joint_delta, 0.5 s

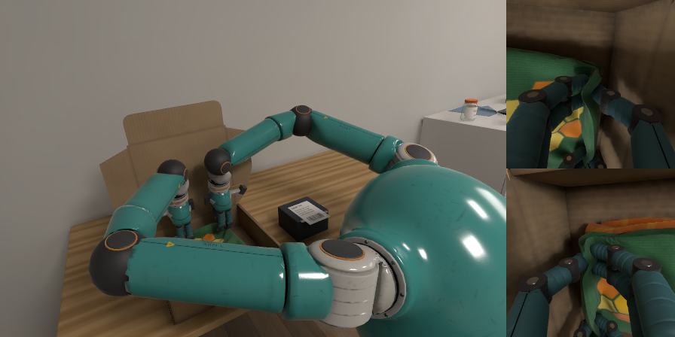R joints 141 30 -94 83 98 -83 -75, 545 56 867, 24 -11 -97, -88 40 -26, 0, tips 0 -10 145, 12 7 146, -12 7 147. L joints 120 69 -76 99 -88 79 33, 595 163 866, 24 -11 -97, 88 -41 26, 0, tips 0 8 145, 12 -9 147, -12 -10 146. Torso joints 323. Base. Camera -27 561 1362, 59 -71 -39, -79 -61 -9

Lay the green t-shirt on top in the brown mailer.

R501500501500500499500540t500481500i500521501m500520500 L501500501500501501500539t500521501i500482501m500483501 B500500500
